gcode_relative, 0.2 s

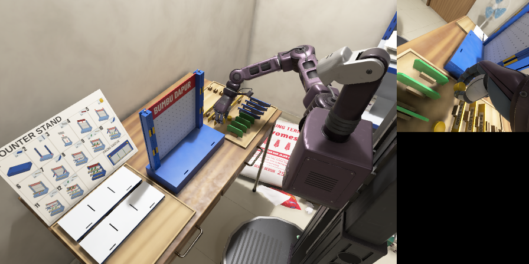R 426 -287 63, 0 -1 -100, 29 96 -1, 15, tips 13 24 104, 20 52 105, 5 52 105, -8 34 48, -18 34 43. Base. Camera 172 545 873, 29 -64 -72, -91 -41 0

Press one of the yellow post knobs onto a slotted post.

G91 G1 X-3.3 Y26.0 Z32.8 A0.0 B0.0 C0.0 S0.3
M100 (ring) -0.9 0.8 -0.9
M100 (little) -0.3 0.9 -0.8
